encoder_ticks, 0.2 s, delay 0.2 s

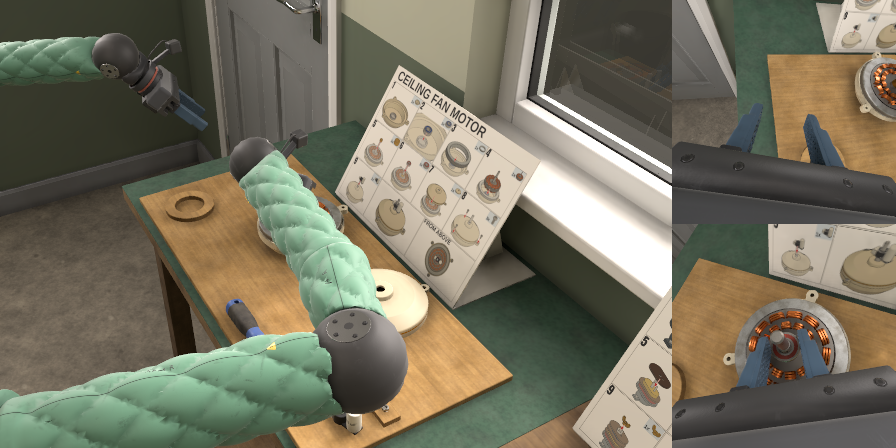R joints 100 24 -96 107 -117 61 60, 799 140 99, 55 35 -75, 54 -84 0, 33. L joints 103 82 -90 123 -101 59 28, 720 436 158, 66 -21 -72, -30 -95 0, 50. Torso joints 456. Base. Camera 259 -941 936, 40 70 -60, 87 -50 0
3189,2318,958,3265,718,2744,2731,33,3214,2981,1020,3444,894,2721,2366,50,456,0,0,2048

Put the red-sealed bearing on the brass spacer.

3185,2319,956,3266,713,2743,2733,0,3214,2980,1020,3443,894,2721,2366,50,456,0,0,2048
